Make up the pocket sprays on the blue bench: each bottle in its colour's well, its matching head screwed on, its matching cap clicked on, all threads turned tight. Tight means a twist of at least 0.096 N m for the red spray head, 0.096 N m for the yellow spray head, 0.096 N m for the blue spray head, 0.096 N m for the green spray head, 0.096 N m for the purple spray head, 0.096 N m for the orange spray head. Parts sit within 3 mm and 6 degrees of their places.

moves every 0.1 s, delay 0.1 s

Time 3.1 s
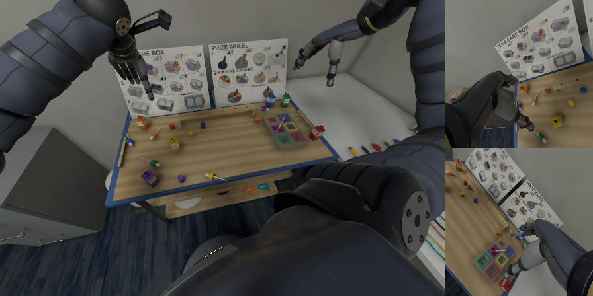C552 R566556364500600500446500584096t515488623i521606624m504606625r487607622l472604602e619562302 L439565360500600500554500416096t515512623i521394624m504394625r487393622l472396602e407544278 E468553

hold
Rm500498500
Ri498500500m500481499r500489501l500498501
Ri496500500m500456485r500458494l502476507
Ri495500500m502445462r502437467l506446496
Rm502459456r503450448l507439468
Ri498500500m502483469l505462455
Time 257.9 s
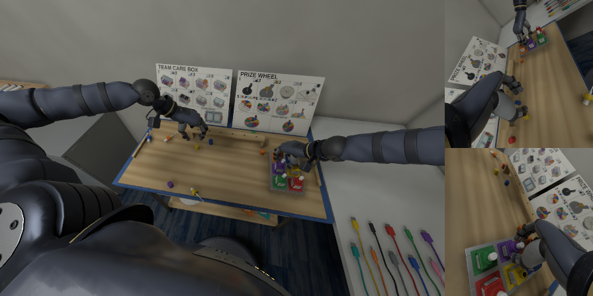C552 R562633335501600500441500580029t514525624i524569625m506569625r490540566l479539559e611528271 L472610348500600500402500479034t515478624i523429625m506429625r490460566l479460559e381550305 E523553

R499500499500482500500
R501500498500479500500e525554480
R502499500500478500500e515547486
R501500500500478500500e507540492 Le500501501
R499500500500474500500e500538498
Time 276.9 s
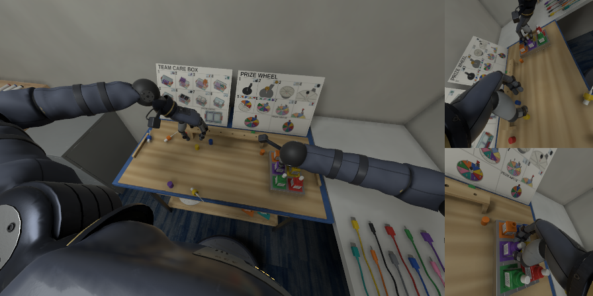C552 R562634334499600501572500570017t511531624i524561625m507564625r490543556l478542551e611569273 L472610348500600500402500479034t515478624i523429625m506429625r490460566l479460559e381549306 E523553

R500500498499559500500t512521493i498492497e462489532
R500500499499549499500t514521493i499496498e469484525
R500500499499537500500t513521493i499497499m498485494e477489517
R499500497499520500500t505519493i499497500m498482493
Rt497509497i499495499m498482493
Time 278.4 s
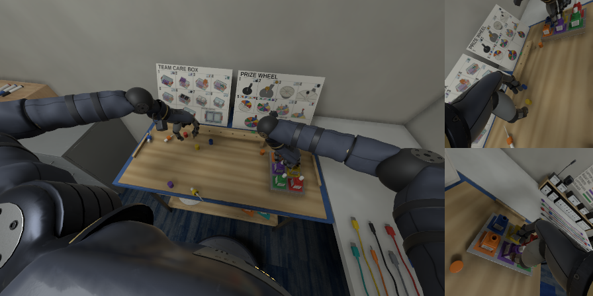C552 R564634335501600500597499476032t515523625i524570626m507570625r490541562l478539557e593567288 L464614355500600500421500439039t515480624i523426625m506426625r490460566l479460559e377553299 E523553

R501476500500497500500l500500502e505473501 L477512519500465500500
R504472495500492500500t501503500r500500502e513477495 L476512519501465500500
R508475490500485500500e520484489 L476512519501465501500
R514483485500476500500r500500502 L477512518500465501500
R519490482500469500500 L477512519500465500500
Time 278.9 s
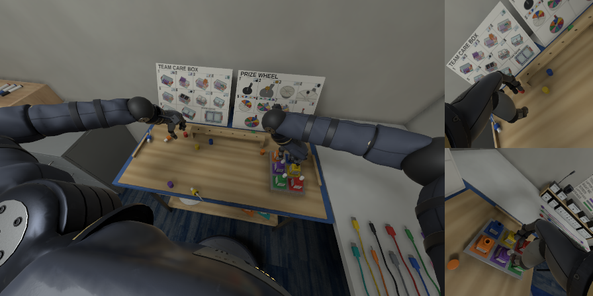C552 R565623333501600501599499488032t515523624i524570626m507570625r490541565l478539559e599557286 L451621365500600500473500404039t515480624i523426625m506426625r490460566l479460559e378553299 E523553

R520493479499466500500 L476512519500465500500
R519493479499465500500 L476511520500465501500
R519493479499465500500e537483459 L476512519500465501500e518494523
R519493480500466500500e534484455 L476513519500465501500
R519493480500466500500e534487448 L476511519500465501500
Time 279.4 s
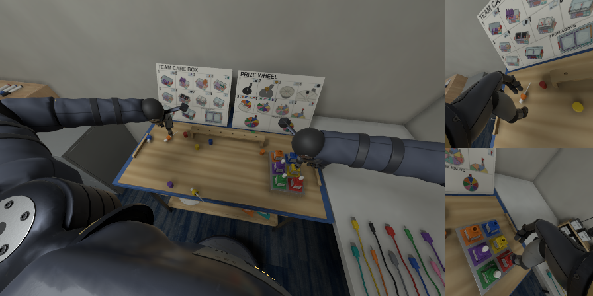C552 R575619323501600501588499547032t515523624i524570626m507570625r490541566l478539559e618549269 L438627376500600500536500407039t515480624i523426625m506426625r490460566l479460559e383551309 E523553

R520494479500466500500e532493441 L479512517500467500500
R520493479500466500500e528494436 L484513514501474500500
R520493479499466500500 L489514509500482501500
R519493478499466500500 L494514504500491501500
R519494479499466501500 L498512501
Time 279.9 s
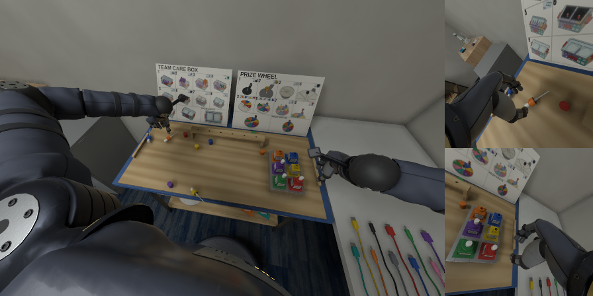C552 R585616312501600501543499590032t515523624i524570626m507570625r490541566l478539559e633545237 L427634384500600500578500437039t515480624i523426625m506426625r490460566l479460559e392551319 E523553

R519494480499467501500 L499507500
R519493481500468500500
R517494482500469500500
R517495483500470500500
R515495485500473500500
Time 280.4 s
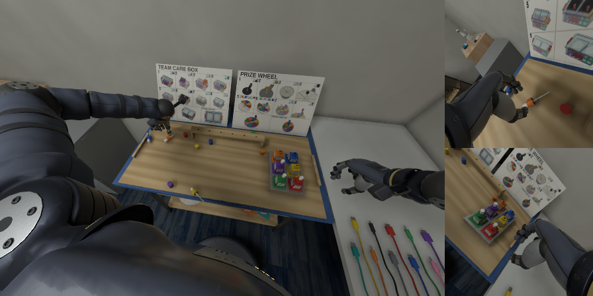C552 R595612301500600500485500599032t515523624i524570626m507570625r490541566l478539559e636547208 L427638384500600501579501439039t515480624i523426625m506426625r490460566l479460559e394552321 E523553

R513494487500476500500
R510496489500481500500
R507498493500487500500
R504499496500493500500
hold
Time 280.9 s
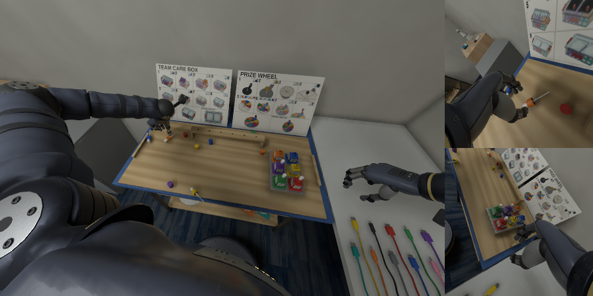C552 R601610295500600501449499586032t515523624i524570626m507570625r490541566l478539559e634550199 L427638384500600501579501439039t515480624i523426625m506426625r490460566l479460559e394552321 E523553

R500500499499499500500
L500500500
hold
hold
L501510500
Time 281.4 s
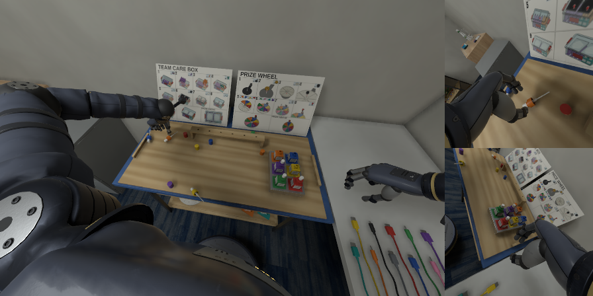C552 R602610294500600500447500585032t515523624i524570626m507570625r490541566l478539559e634550199 L427638384500600501579501439039t515480624i523426625m506426625r490460566l479460559e394552321 E523553

L501520501499499499500
L501525501
L501524501
L501519500
L500512499t500496500i500504500m500503500e502509501
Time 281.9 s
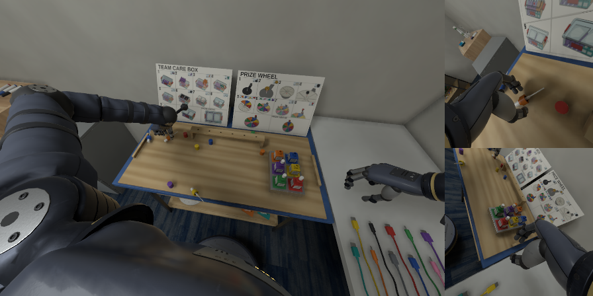C552 R602610294500600500447500585032t515523624i524570626m507570625r490541566l478539559e634550199 L428648384500600499580499440039t515480624i523426625m506426625r490460566l479460559e397555323 E523553

L500506499t500488500i500512500m500511500
L499503500500499500500m500511500
L500500501t500499500i500501500m499500500
Lt501496499i500501499m500500499r500500499
Lt501490497i499504498m500503498r500500497l500500497
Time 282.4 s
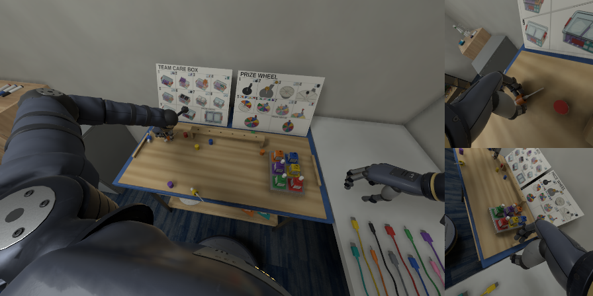C552 R602610294500600500447500585032t515523624i524570626m507570625r490541566l478539559e634550199 L428651384500600500580499440025t515473624i524434626m506433625r490460566l479460559e398558324 E523553

Lt501486496i499508498m500507498
L500500500500501500500t501488497r500500497
Lr500500497l501500498
Lr500500497l501499498
Lr500500497l500499498
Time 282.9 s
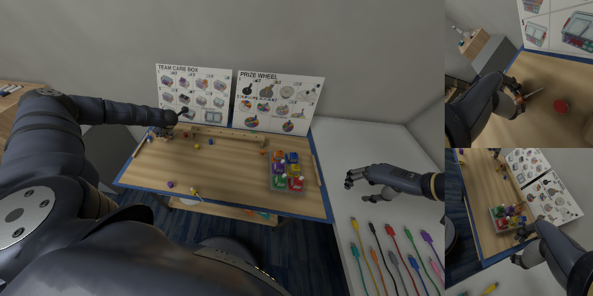C552 R602610294500600500447500585032t515523624i524570626m507570625r490541566l478539559e634550199 L428651385500600500580499440020t515470623i524435625m506434624r490460562l479460555e398558324 E523553

Lr500500497l500500498
Ll500500498
R499500500501499500500t500504500i500495500m500495500 L500498499r500499498l500499498
R495497504502494500500t500505500 L500488500
R490494507504487500500t500502500i500498500m500498500 L501476500
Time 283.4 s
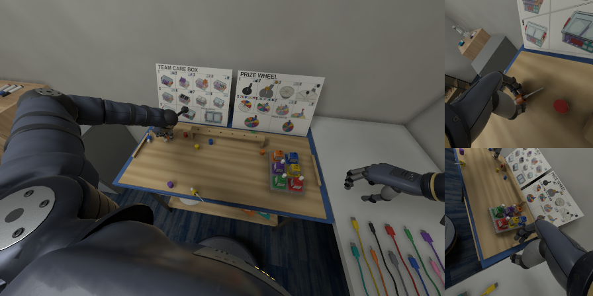C552 R601610295500600501446499584028t515525624i524568626m507568626r490541566l478539559e634550199 L428650384500600499580499440020t515470623i524435625m506434624r491460558l479459552e397558324 E523553

R484491511507479500500t500508499i499496499m500496499r500500499e502492517 L506464498r499499499l500499499
R480489514509474501500t500502500i500499500m500499500r500499500 L511456495500501500500
R479487517510471501500t500506499i500496499m500496499r500500499 L517451493500502501500
R477487518510469501500t500498500i500501500m500501500r499500500 L522449491501502502500r500499499
R476486519510468501500i500501500m500501500 L526453491502503504500e505485504
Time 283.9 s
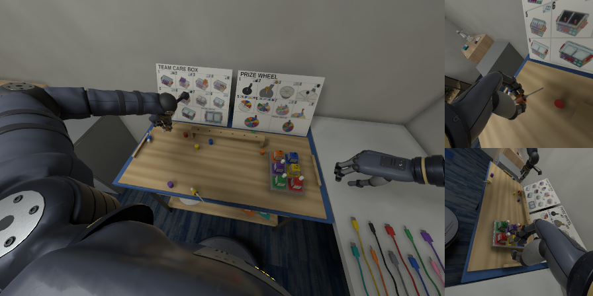C552 R592604302496599514415489552017t515532624i524563625m506564625r490540566l478539559e636546209 L433628382500600500578500438020t515470623i524435625m506434624r490459557l478458551e393553320 E523553

R476486519511468501500 L528459492503506506500e511486509
R477487519511468501500 L533469494505511510500e517488514
R477487518511468501500 L536479495507515513500e523490518
R477486519511468500500 L540489496509518517500
R477487520511468500500 L542496497511521520500
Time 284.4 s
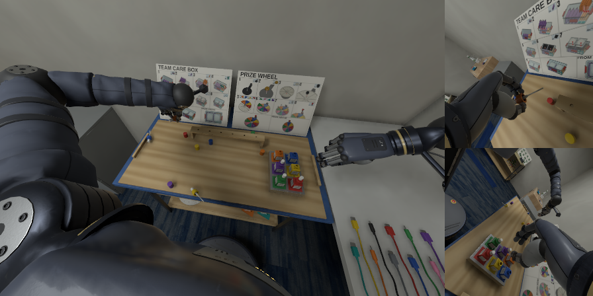C552 R579597313482595527402483493021t515529624i524565625m507565625r490540566l478539559e635545229 L449611379484598512564519426020t515470623i524435625m506434624r490458556l478458551e400546325 E523553

R477488520510468501500e487498545 L544501497512522521500
R478489518509471501500e485497543 L544502496512523521500e544499522
R482499515507479500500e487501533 L543502495512524520500e547497519
R486510511504488500500e491505522 L542502493512523520500e548497516
R491514507 L542502490512523521500
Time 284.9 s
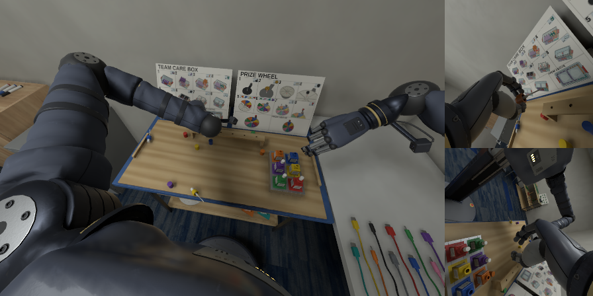C552 R567593322467590529417487446021t515529624i524565625m507565625r490540566l478539559e629545250 L472610378460581544516553417020t515470623i524435625m506434624r490458556l478458551e422545337 E523553

R495511504501499500500 L542502489513523521500
R498507502 L540503487513524521500e537510507
L539503486512523521500e527520504
L538503484512523521500e520522503
Re500500500 L537503482512523521500e516520501
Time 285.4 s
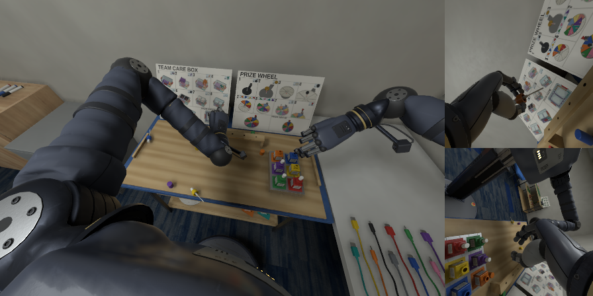C552 R565597324466589530418488444021t515529624i524565625m507565625r490540566l478539559e627547254 L493610373460550577459565436020t515470623i524435625m506434624r490458556l478458551e444549343 E523553

L537503480512524520500e512517500
L537503479512524521500e508514500
L536502478513524521500e506513499
L536502477513523521500e504512499
L536502475512523521500e500510499
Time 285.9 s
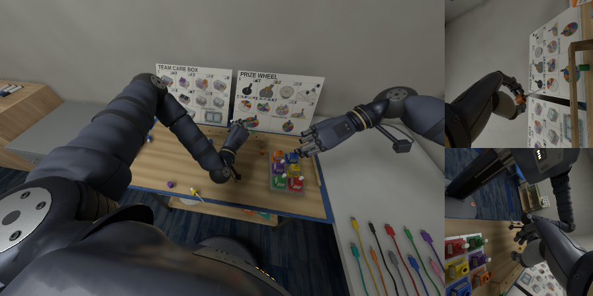C552 R565597324466589530418488444021t515529624i524565625m507565625r490540566l478539559e627547254 L514611362485519597417550478020t515470623i524435625m506434624r490458556l478458551e451558343 E523553

L536502474512524521500e496505500
L536502472512524521500e495503500
L535502471512524521500e494501500
L535500469512524521500t503490497m500506498r500499499e494499500
L535500469512524521500e493499500
